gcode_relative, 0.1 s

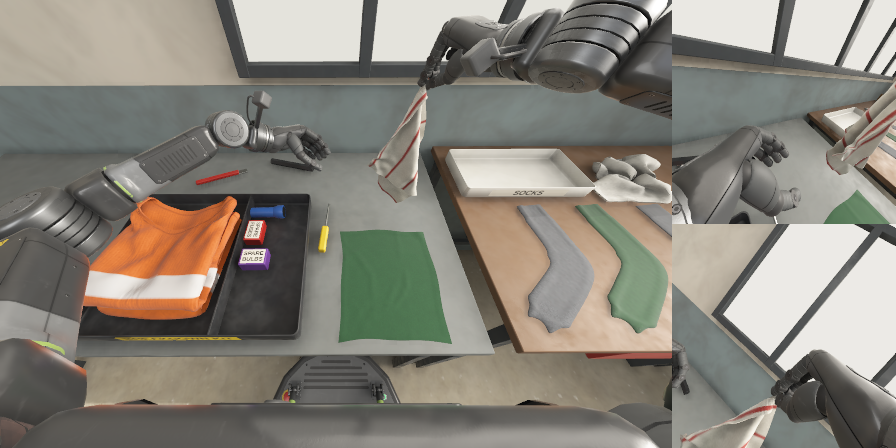R 555 -171 387, 54 19 -82, 77 28 57, 0, tips 15 42 124, 25 49 125, 5 42 122, -10 43 56, -22 42 51. L 575 39 198, -20 -74 -64, -97 26 0, 45, tips 15 -17 125, 21 -77 125, 4 -77 125, -13 -78 122, -27 -80 109. Base. Head 0 50. Camera 95 0 559, 60 0 -80, 0 -100 0

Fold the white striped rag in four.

T1 G91 G1 X0.0 Y0.0 Z0.0 A0.0 B0.0 C0.0 S0.6
T2 G91 G1 X-0.8 Y-3.5 Z1.9 A-0.5 B0.1 C0.5 S40.4
T2 M100 (thumb) -0.1 -4.3 0.0
T2 M100 (index) 0.0 3.0 -0.5
T2 M100 (middle) 0.0 2.9 0.0
T2 M100 (ring) 0.1 4.1 0.1
T2 M100 (little) 0.0 4.1 0.0
